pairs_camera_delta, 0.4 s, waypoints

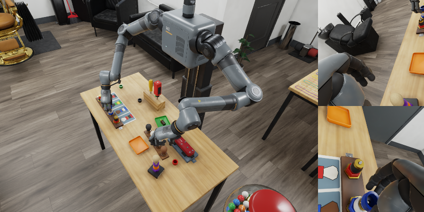R -346 6 1402, -1 64 77, -5 76 -64, 43, tips 17 17 124, 26 76 125, 6 76 125, -13 40 66. L 19 173 941, -2 72 69, 100 7 -6, 58, tips 17 -10 124, 27 -84 125, 6 -85 125, -13 -40 66. Base. Camera 1064, 1 -72 -69

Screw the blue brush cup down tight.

R: position x=-3 y=-1 z=-2 rotation rx=+0.5 ry=-28.8 rz=-27.9 grip=-1 thumb thumb_x=+0 thumb_y=+1 thumb_z=+0 index index_x=+0 index_y=+1 index_z=+0 middle middle_x=+0 middle_y=+1 middle_z=+0 ring ring_x=+0 ring_y=+0 ring_z=+0 | L: position x=+0 y=+0 z=+0 grip=+1 thumb thumb_x=+0 thumb_y=+0 thumb_z=+0 index index_x=+0 index_y=+0 index_z=+0 middle middle_x=+0 middle_y=-1 middle_z=+0 ring ring_x=+0 ring_y=+0 ring_z=-1 | base forward=+0 left=+0 turn_left=+0.0
